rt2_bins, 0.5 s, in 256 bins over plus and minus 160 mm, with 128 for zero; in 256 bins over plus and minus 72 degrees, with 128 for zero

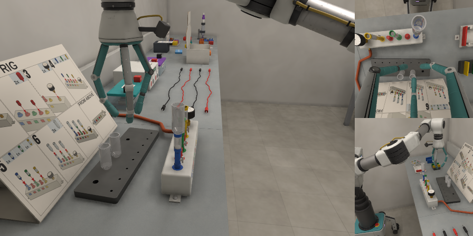R 688 -86 171, -1 0 -100, 52 85 0, 40, tips 0 -26 199, 23 13 199, -23 14 199. Camera 486 400 393, 17 -89 -41, -98 -19 1

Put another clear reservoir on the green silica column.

0 166 124 83 128 128 128 197 128 128 128 128 128 128 128 128 128
